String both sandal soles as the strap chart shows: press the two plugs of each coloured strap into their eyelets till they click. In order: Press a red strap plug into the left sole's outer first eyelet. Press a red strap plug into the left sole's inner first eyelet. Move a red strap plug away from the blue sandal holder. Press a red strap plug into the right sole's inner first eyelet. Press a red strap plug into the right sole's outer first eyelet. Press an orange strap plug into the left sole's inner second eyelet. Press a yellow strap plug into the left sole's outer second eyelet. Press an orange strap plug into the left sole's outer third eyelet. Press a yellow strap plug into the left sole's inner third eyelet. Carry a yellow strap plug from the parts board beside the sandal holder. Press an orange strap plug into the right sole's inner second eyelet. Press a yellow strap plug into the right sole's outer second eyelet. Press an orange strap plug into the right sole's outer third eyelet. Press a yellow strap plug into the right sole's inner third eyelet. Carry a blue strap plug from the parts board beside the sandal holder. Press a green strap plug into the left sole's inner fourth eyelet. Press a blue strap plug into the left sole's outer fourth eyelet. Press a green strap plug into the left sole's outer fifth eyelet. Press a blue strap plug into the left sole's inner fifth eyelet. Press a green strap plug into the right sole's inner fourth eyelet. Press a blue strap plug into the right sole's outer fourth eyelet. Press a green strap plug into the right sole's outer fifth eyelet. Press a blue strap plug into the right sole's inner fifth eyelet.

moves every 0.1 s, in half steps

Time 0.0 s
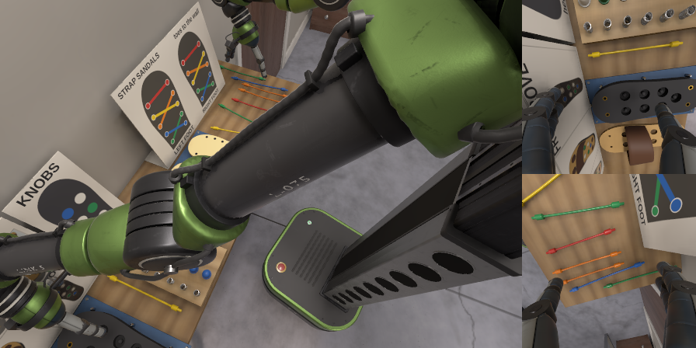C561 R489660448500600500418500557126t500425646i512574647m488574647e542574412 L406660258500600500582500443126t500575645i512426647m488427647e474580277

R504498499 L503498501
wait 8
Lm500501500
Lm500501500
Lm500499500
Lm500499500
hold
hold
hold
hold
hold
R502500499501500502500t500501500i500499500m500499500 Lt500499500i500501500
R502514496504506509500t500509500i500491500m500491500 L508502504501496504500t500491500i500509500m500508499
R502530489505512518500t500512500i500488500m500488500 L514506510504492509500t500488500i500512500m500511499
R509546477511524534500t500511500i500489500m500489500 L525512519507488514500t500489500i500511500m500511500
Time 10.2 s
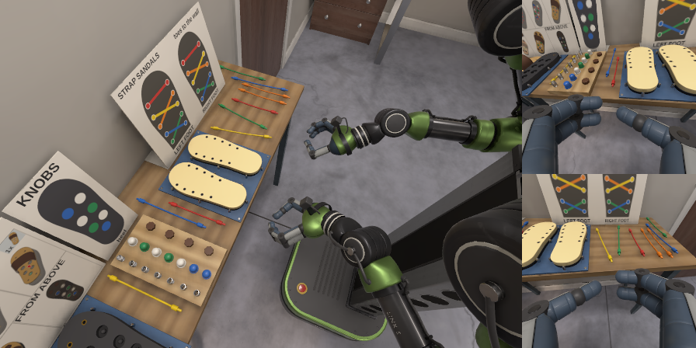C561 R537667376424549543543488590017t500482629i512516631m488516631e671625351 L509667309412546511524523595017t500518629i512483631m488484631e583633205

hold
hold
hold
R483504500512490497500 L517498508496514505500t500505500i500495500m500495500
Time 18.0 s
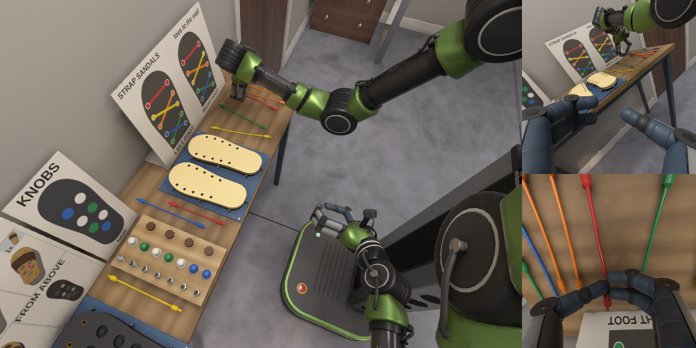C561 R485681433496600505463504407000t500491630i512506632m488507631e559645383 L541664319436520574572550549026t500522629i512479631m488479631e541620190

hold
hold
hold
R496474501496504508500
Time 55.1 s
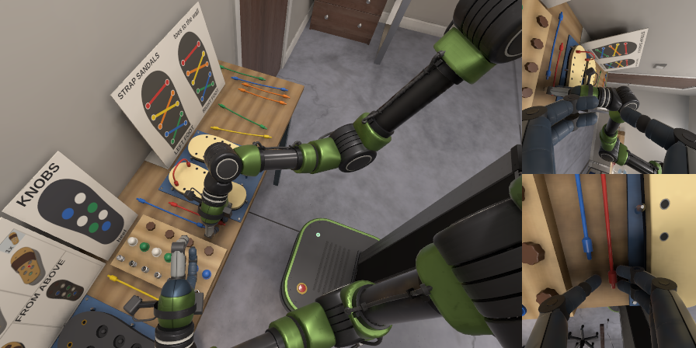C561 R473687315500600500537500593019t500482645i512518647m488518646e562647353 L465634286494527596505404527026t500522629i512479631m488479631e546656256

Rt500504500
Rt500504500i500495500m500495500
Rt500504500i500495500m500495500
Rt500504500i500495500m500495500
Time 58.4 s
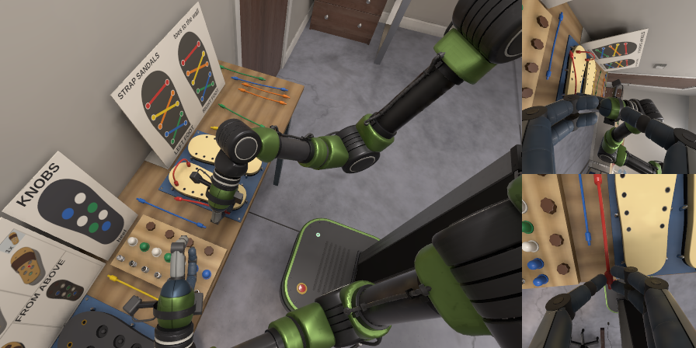C561 R479666318490599503538501592005t500488645i512511647m488509646e565649354 L465634286494526596505404527026t500522629i512479631m488479631e546656256

R561440594519506538500
R556458615519506538500
R549470626516506535500
R543480632513504530500
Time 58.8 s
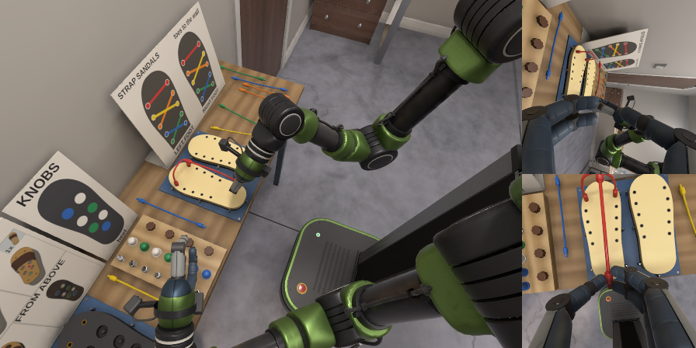C561 R488659337468594513541501591005t500488645i512511647m488509646e581655360 L465634286494526596505404527026t500522629i512479631m488479631e546656256

R543486635511504524500t500506497i500493497
R541492636510502518500
R538494636508502512500
R537498637
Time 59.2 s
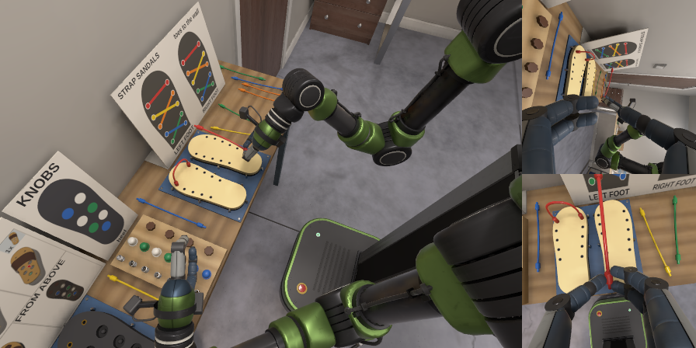C561 R494657361459589518542501591005t500488645i512510646m488509646e594657365 L465634286494526596505404527026t500522629i512479631m488479631e546656256

R535500638
R535504638
R534508636
R534512636
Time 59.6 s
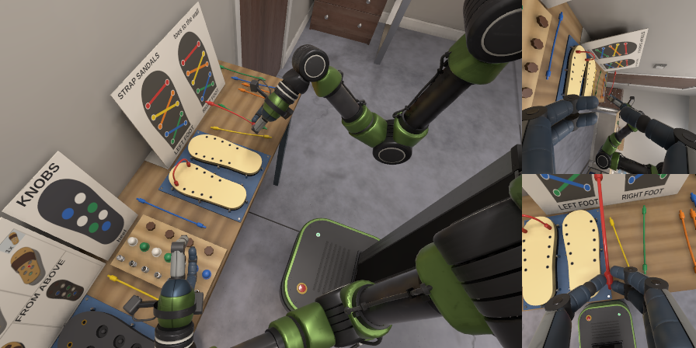C561 R500658384459589518542501591005t500488645i512510646m488509646e597658367 L465634286494527596505404527026t500522629i512479631m488479631e546656256

R534516636
R534522636
R533530632
R533544627
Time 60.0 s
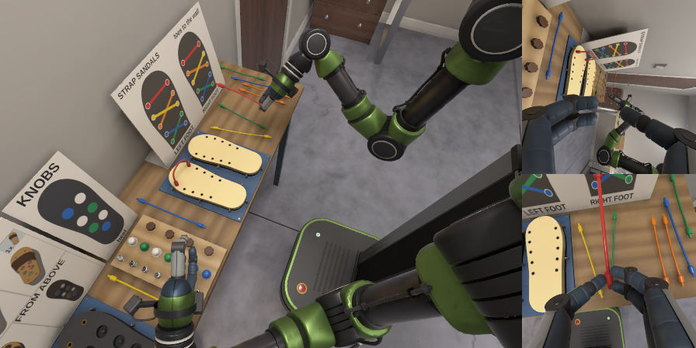C561 R504661404459589518542501591005t500488645i512510646m488509646e596657370 L465634286494527596505404527026t500522629i512479631m488479631e546656256

R531560617498502494500
R528578595493500483500
R521588570488500472500
R515586540486500468500
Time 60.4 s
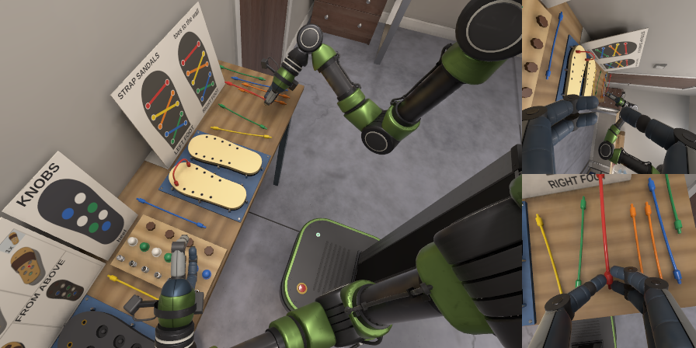C561 R509676422468594514542501591005t500488645i512510646m488509646e593657375 L465634287494527596505404527026t500522629i512479631m488479631e546656256

R511578519488500472500
R509562506493500478500
R507544500497500488500
R506526498
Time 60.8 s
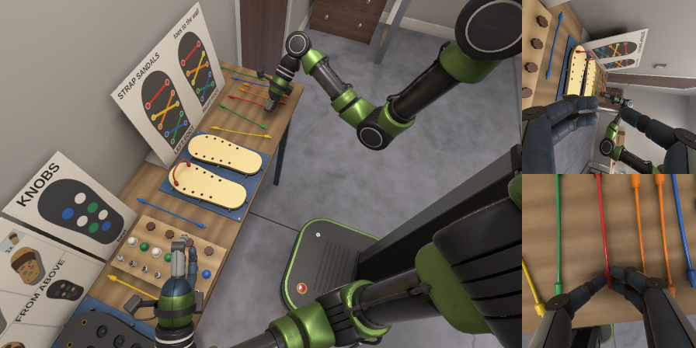C561 R511686424479597509542500591005t500488645i512510646m488509646e590656378 L465634287494527596505404527026t500522629i512479631m488479631e546656256

R503510498
hold
hold
Rt500504499i500495498m500497499
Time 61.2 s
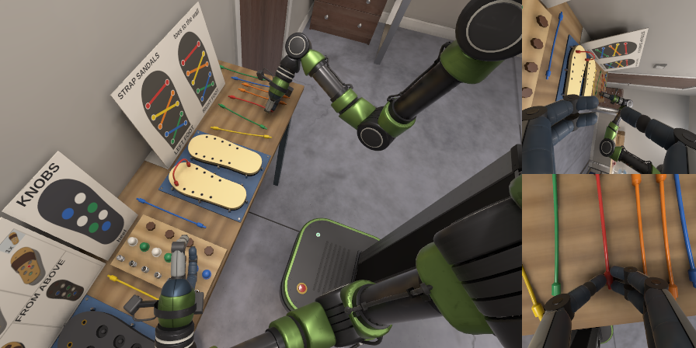C561 R511687424479597509542500591005t500488645i512510646m488509646e590656377 L465634287494527596505404527026t500522629i512479631m488479631e546656256

Rt500501500i500498500m500499500
Rt500499500i500501500m500501500
Rt500498500i500502500m500502500
Rt500497499i500504499m500504500
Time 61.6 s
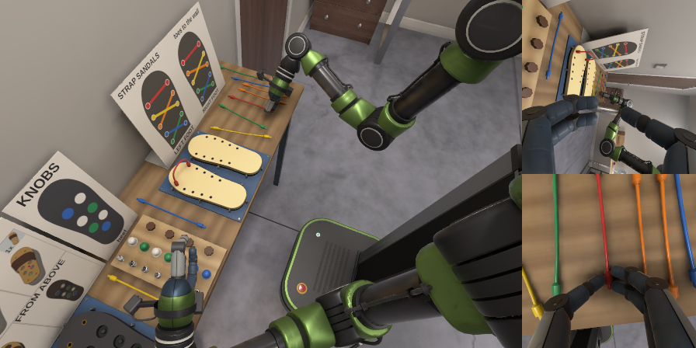C561 R511687424479597509542500591007t500486645i512511647m488510646e590656377 L465634287494527596505404527026t500522629i512479631m488479631e546656256

Rt500496500i500505500m500505501
Rt500495500i500506500m500509501
Rm500511502
Ri500503500m500511501
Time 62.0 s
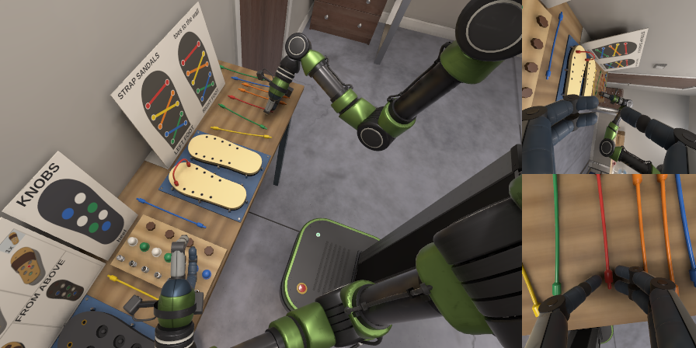C561 R511687424479597509542500591017t500481645i512517646m488514645e590656377 L465634286494527596505404527026t500522629i512479631m488479631e546656256

Rm500510501
Rm500508501
Rm500506502
R500498500
R498492501
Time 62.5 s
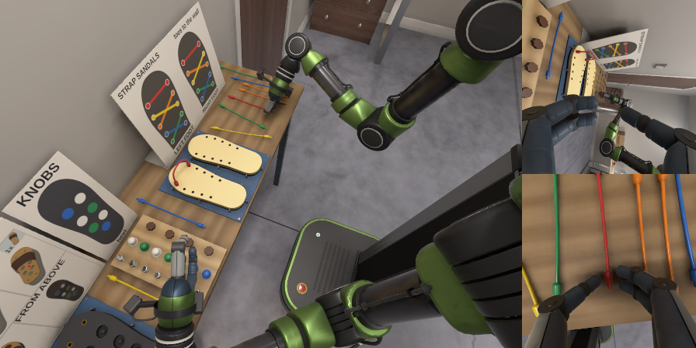C561 R511687424479597509542500591022t500480645i512518646m488521646e590656377 L465634286494527596505404527026t500522629i512479631m488479631e546656256

R495484503m500503502
R485468510m500501501
R470454516m500496499
R449446525m500495499
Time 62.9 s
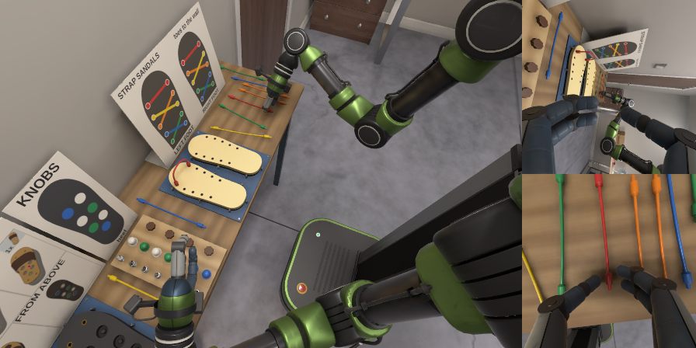C561 R508682425479597509542500591023t500480645i512518646m488523648e587655380 L465634287494527596505404527026t500522629i512479631m488479631e546656256

R436450531
R449464525
R473480513
Rm500499500
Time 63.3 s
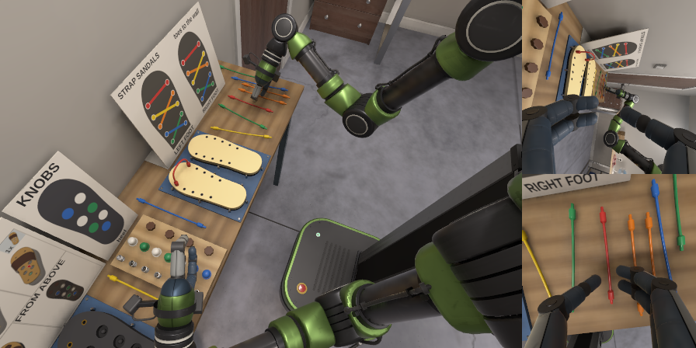C561 R500676429480597509542500591021t500480645i512518646m488519647e579652386 L464634287494527596505404527026t500522629i512479631m488479631e546656256

hold
hold
hold
hold
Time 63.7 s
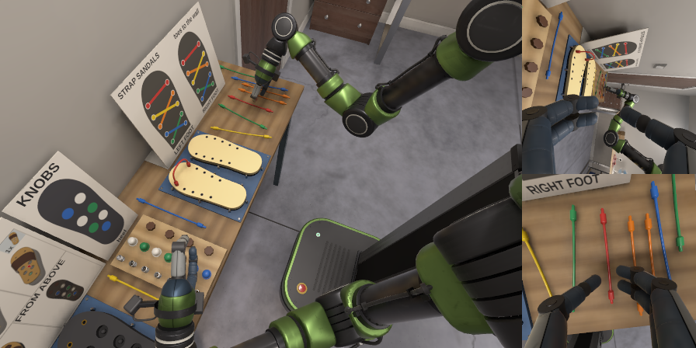C561 R500676429479597509542500591021t500480645i512518646m488519647e579652386 L465634287494527596506404527026t500522629i512479631m488479631e546656256

R500500500
R502500499
R502500499
R502500499
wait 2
Rt500497501i500503501m500503501
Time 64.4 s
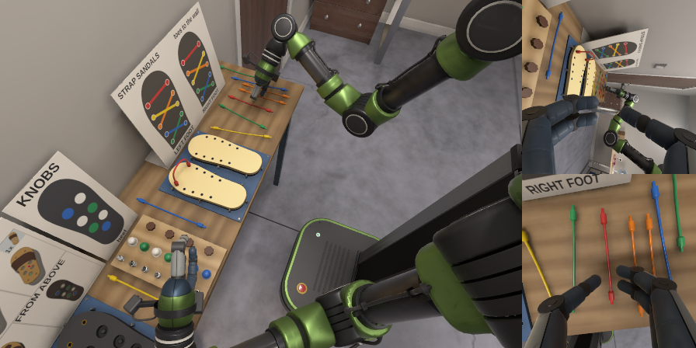C561 R499676429479597509542500591021t500480645i512518646m488519647e579652386 L465634287494527596505404527026t500522629i512479631m488479631e546656256

Rt500484505i500516504m500516504
Rt500464505i500531504m500533504
Rt500453501i500547501m500547500
Rt500462497i500538497m500538497
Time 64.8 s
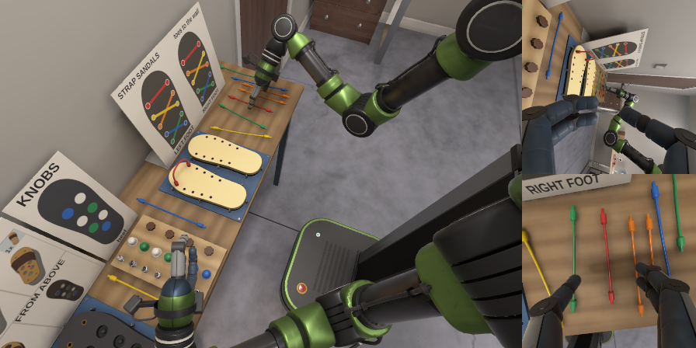C561 R499676429479597509542500591096t500442650i512554651m488555651e579652386 L465634287494527596505404527026t500522629i512479631m488479631e546656256

Rt500475494i500528495m500527495
Rt500489496
hold
hold
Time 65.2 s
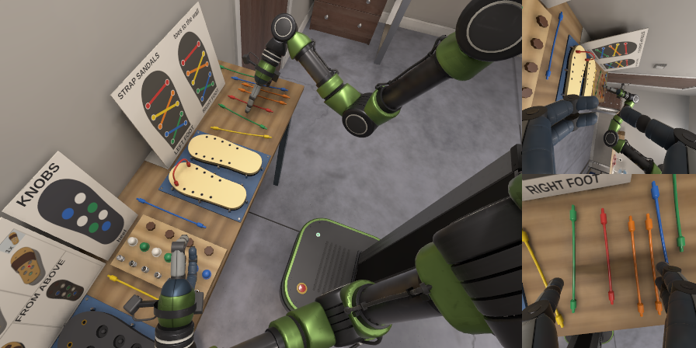C561 R499676429479597509542500591126t500426645i512573647m488574647e579652386 L465634287494527596505404527026t500522629i512479631m488479631e546656256

R493498500509492503500t500508500i500492500m500492500
R483500500522480507500t500512500i500488500m500488500
R471508503537464511500t500512500i500489500m500489500
R461518507548450514500t500511499i500490499m500490499
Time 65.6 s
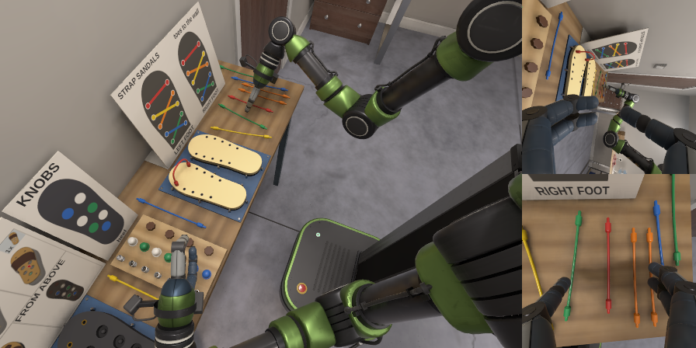C561 R496677430473594519530489595107t500438646i512561647m488562647e579652385 L465634287494527596505404527026t500522629i512479631m488479631e546656256

R456522510552440513500t500511500i500489500m500490500
R457520512554436512500t500512500i500489500m500489500
R462514511553434507500t500512500i500488500m500488500
R466510511551432504500t500512496i500489497m500489498
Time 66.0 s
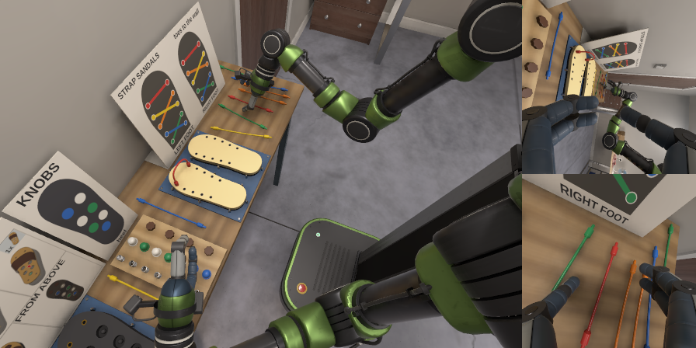C561 R489680432459585533500464593084t500450646i512550647m488551647e579653382 L465634287494527596505404527026t500522629i512479631m488479631e546656256

R468506510549430501500t500512492i500489493m500489494
R472502509547428498500t500513485i500488487m500488488
R474498508544428494500t500512487i500488486m500488485
R478498507542428491500t500511491i500489490m500489489
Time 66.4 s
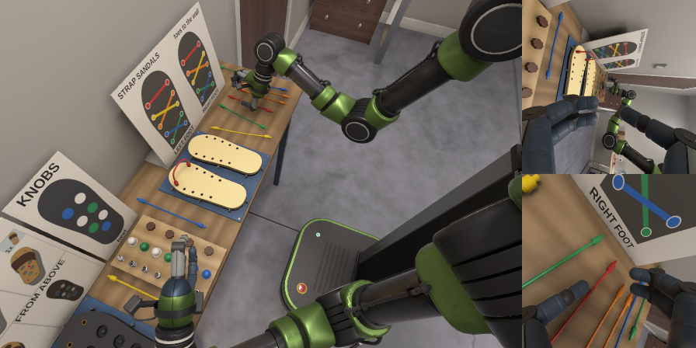C561 R483680434444575535460438568048t500467631i512532633m488533634e577652382 L465634287494527596505404527026t500522629i512479631m488479631e546656256

R483498507539426486500t500500499i500501500m500501500
R486498507537426483500t500504498i500498498m500498499
R490500507533424480500t500502499i500497499m500497499
R492500506532424479500i500496497m500499499
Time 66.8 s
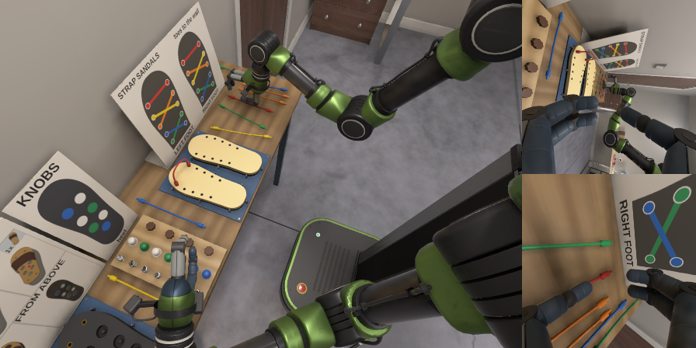C561 R480680435437574524432433530041t500471629i512529631m488530632e574651383 L465634287494527596505404527026t500522629i512479631m488479631e546656256

R496502505529424475500t500505498i500496498m500499499
R499504506530426473500t500501500i500498500m500497499
R501504504528426469500t500501500i500499500
R502506503526426468500t500499501i500500501
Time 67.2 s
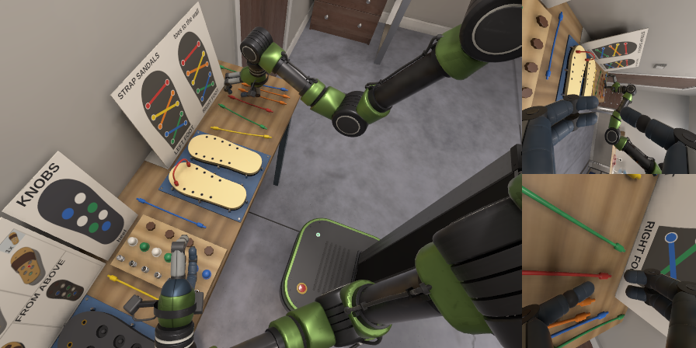C561 R479681435441580512419442491037t500473629i512527630m488528631e570649385 L465634287494527596505404527026t500522629i512479631m488479631e546656256

R505504504524428464500t500499501
R506504506525428462500
R506502506523430458500
R505500504521430457500
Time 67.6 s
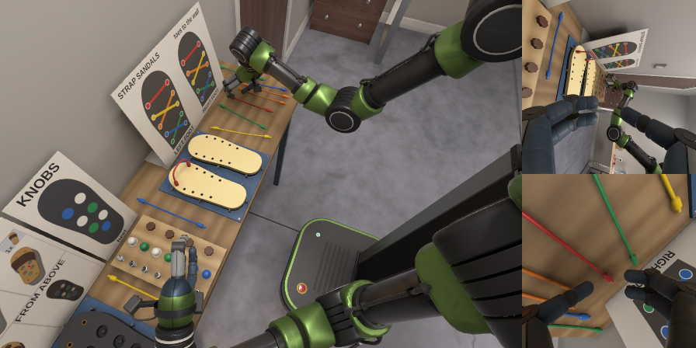C561 R480683436460592501423467445037t500472630i512527631m488527631e564646386 L465634287494527596505404527026t500522629i512479631m488479631e546656256

R505496504520432455500
R507494503520434455500
R505492504520442458500
R505494504516452463500
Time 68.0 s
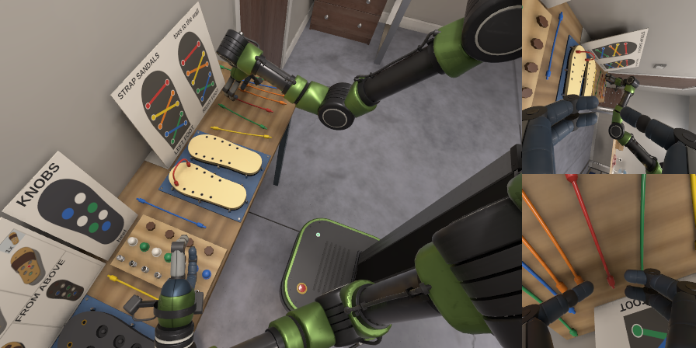C561 R481682437485599501445493417037t500472630i512527631m488527631e558643386 L465634287494527596505404527026t500522629i512479631m488479631e546656256

R502500503511464471500
R501508502508476480500
R500508500507486488500
hold
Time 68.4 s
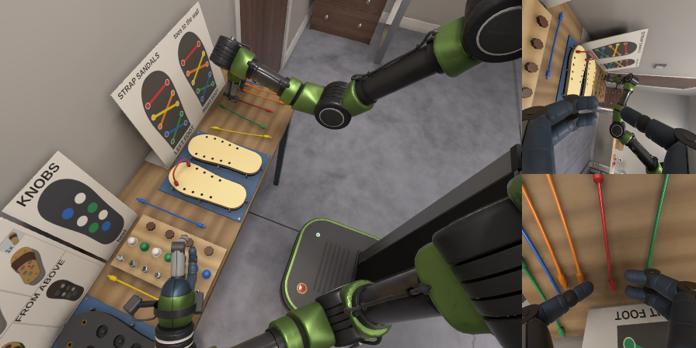C561 R482683437496600505456502410037t500472630i512527631m488527631e555642385 L465634287494527596505404527026t500522629i512479631m488479631e546656256

R503500501502498499500
hold
R503500501
R502502499t500504500i500496500m500496500
R499516498500498500500t500505500i500495500m500495500
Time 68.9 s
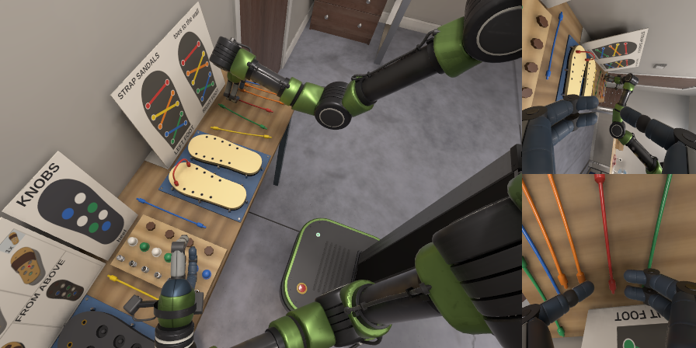C561 R482683437497600505457503410034t500474630i512525631m488525631e555642385 L465634287494527596505404527026t500522629i512479631m488479631e546656256

R498532497500496500500t500505500i500495500m500495500
R498542497t500505500i500495500m500495500
R501540497t500505500i500495500m500495500
R502530499t500505500i500495500m500495500
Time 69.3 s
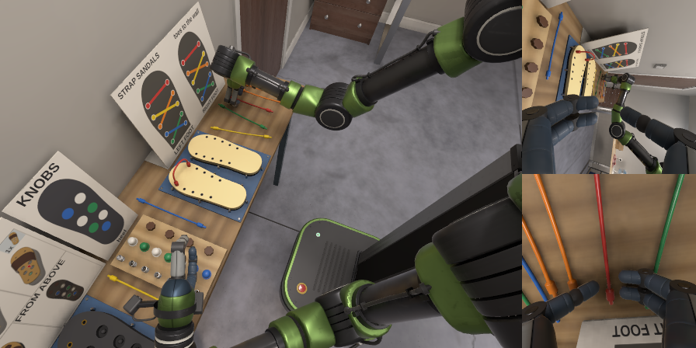C561 R481690437497600505459503409022t500480630i512519631m488519631e555642385 L465634287494527596505404527026t500522629i512479631m488479631e546656256

R503520501t500505500i500495500m500495500
R503510501t500505500i500495500m500495500
Rt500505500i500495500m500495500
Rt500505500i500495500m500495500
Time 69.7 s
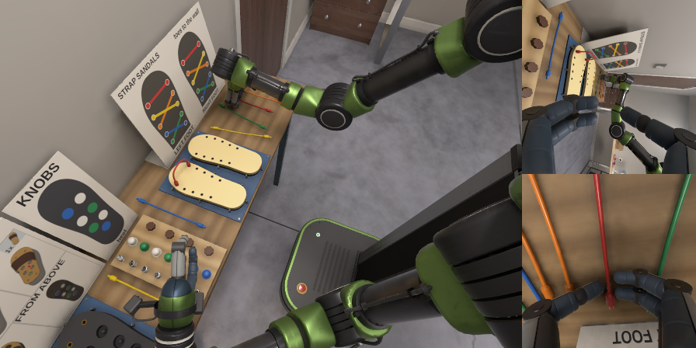C561 R481691437496600505459503409011t500486629i512514630m488514631e555642385 L465634286494527596506404527026t500522629i512479631m488479631e546656256

Rt500504500i500495500m500495500
Rt500504500i500495500m500495500
Rt500504501i500496501m500495500
R502498499t500504501i500496501m500495500
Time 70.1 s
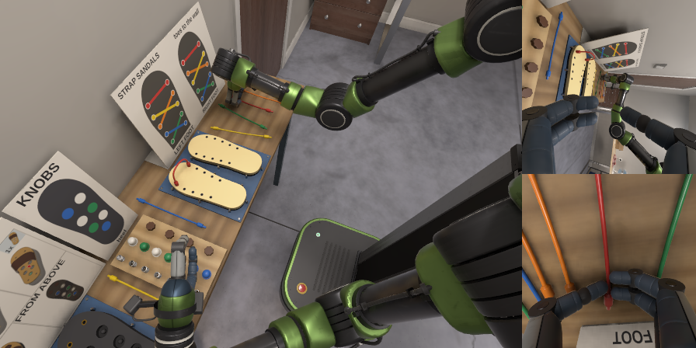C561 R481691437496600505459503409002t500490629i512509630m488509631e555642385 L465634286494527596505404527026t500522629i512479631m488479631e546656256

R502490499t500504501i500495501m500499500
R502478499t500505500m500501499
R503464501t500501499i500494499m500501499
R503448501i500493498
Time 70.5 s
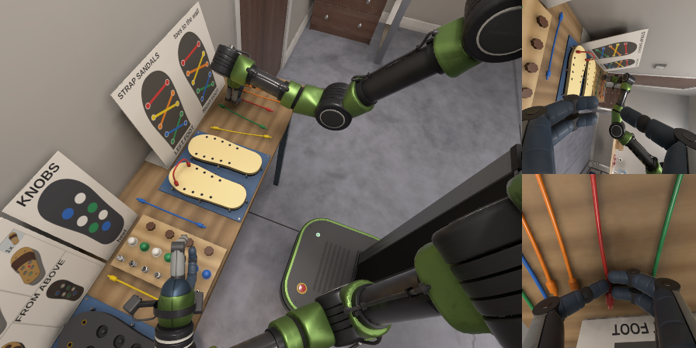C561 R481688437496600505459503409000t500491631i512507632m488510631e555642385 L465634287494527596505404527026t500522629i512479631m488479631e546656256

R503442501t500503498i500497498m500497499
R503456501t500506497i500497497m500496498
R503476501t500506497
Rm500497499
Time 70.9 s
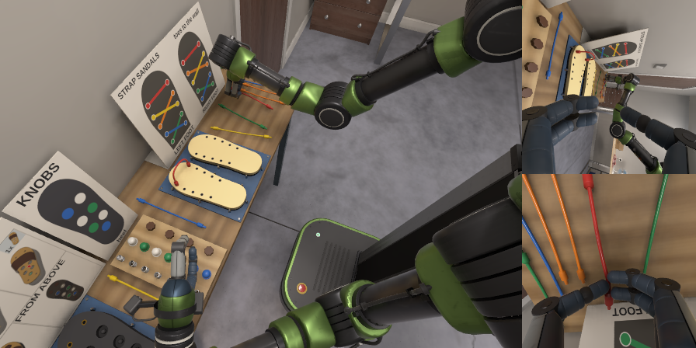C561 R481681437496600505459503409000t500492630i512507632m488509631e555642385 L465634286494527596505404527026t500522629i512479631m488479631e546656256

hold
hold
hold
R496474501493504507500
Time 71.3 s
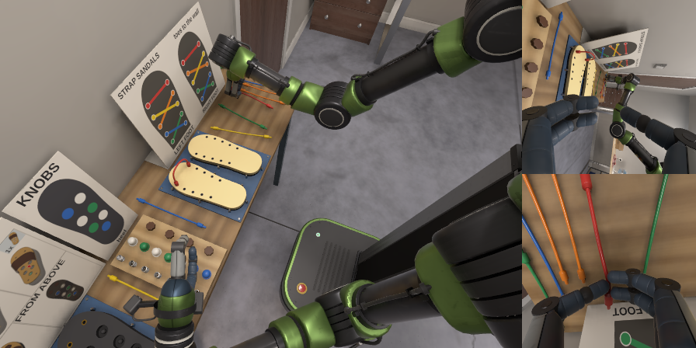C561 R481681437497600505459503409000t500492630i512507632m488509631e554641385 L465634287494527596505404527026t500522629i512479631m488479631e546656256

R486450500484510516500
R472434497469522533500
R462438487455532545500
R456452474445540551500
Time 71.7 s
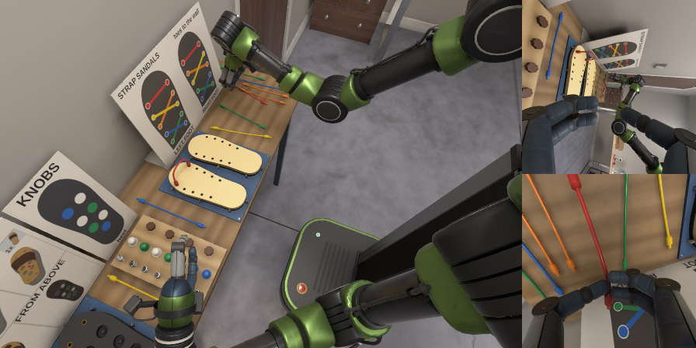C561 R476671435477597489449478417000t500492630i512507632m488509631e553639389 L465634286494527596505404527026t500522629i512479631m488479631e546656256

R457464461440542550500
R458476449438546547500t500505497i500495497m500497498
R463484438435548544500t500506497m500496498
R466494429435550539500
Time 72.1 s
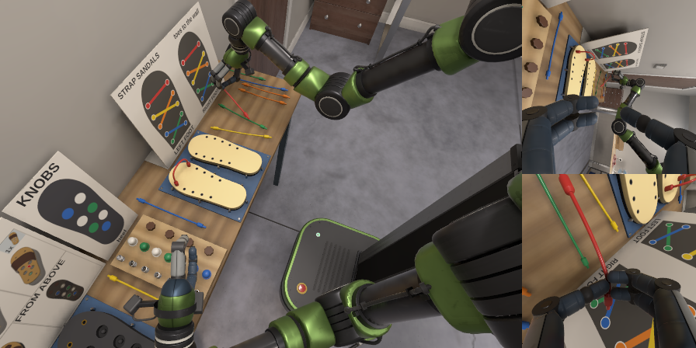C561 R467667426446578468442438447000t500492630i512507632m488508631e556640393 L465634287494527596505404527026t500522629i512479631m488479631e546656256

R469500422434552535500t500507496i500494497
R471504418432554529500m500496498
R475508416432556524500
R475508416432558521500
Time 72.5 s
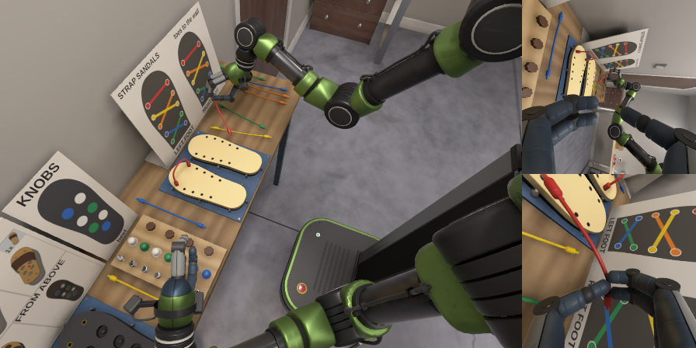C561 R461667412424553463445417494000t500493630i512507632m488508631e564646389 L465634287494527596505404527026t500522629i512479631m488479631e546656256

R475508416431558520500
R472504415430558518500
R472500415429558516500
R471494418430556514500
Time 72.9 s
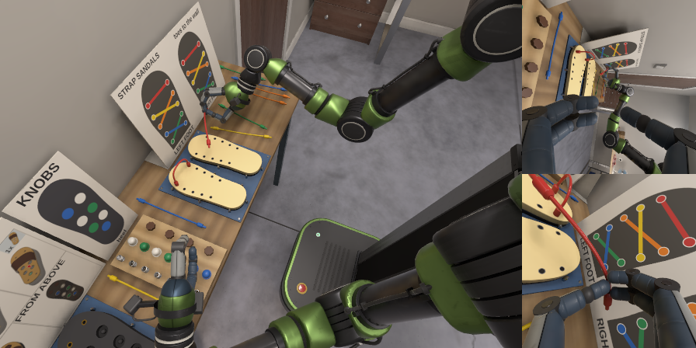C561 R456667399409532475460420544000t500493630i512507632m488508631e573651381 L465634287494527596505404527026t500522629i512479631m488479631e546656256

R470490419430554514500
R471488421427552513500
R472488420424552513500
R478492418423548511500
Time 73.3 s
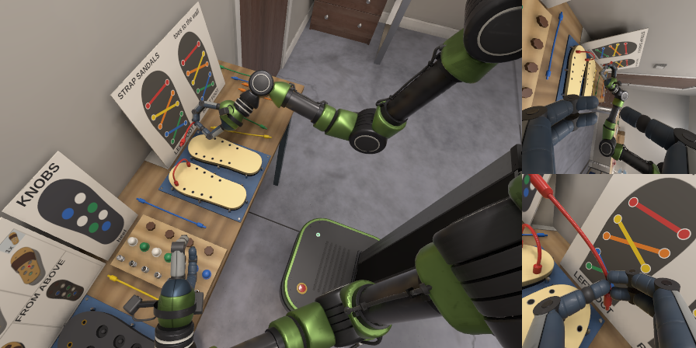C561 R450665386402519494484446582000t500493630i512506632m488508631e581655374 L465634287494527596505404527026t500522629i512479631m488479631e546656256

R483498417422544509500
R489514423430538506500
R494530434440532504500
R499540455461522502500
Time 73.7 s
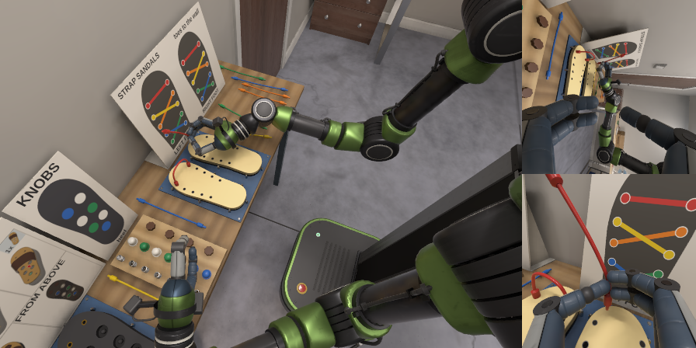C561 R448667374402517509506482598000t500493630i512506632m488508631e588656368 L465634286494527596505404527026t500522629i512479631m488479631e546656256

R502540474477512501500
R505528489
R505514497496502501500
hold
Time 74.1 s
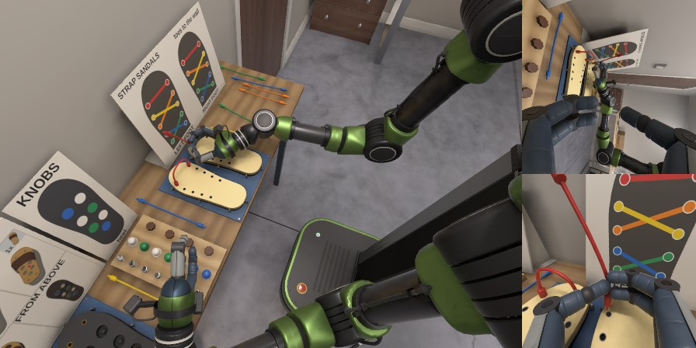C561 R448672371402517512510489599000t500493630i512506632m488508631e589657367 L465634286494527596505404527026t500522629i512479631m488479631e546656256

hold
hold
hold
hold
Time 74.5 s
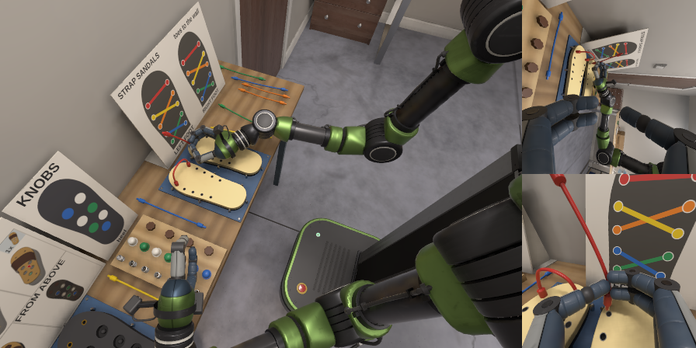C561 R448672371402517512510489599000t500493630i512506632m488508631e590657367 L465634286494527596505404527026t500522629i512479631m488479631e546656256

hold
R500496500
hold
hold
